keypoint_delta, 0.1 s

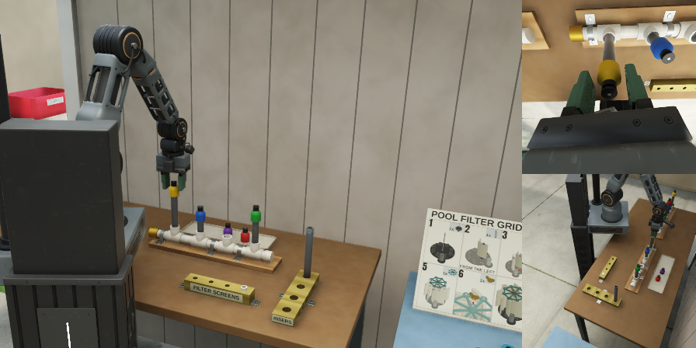R -263 557 1543, 0 100 0, 98 0 -22, 42. Base. Camera 774, 1 31 95, 100 -3 0

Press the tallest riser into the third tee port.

R503458498498500495500500504 B500500500
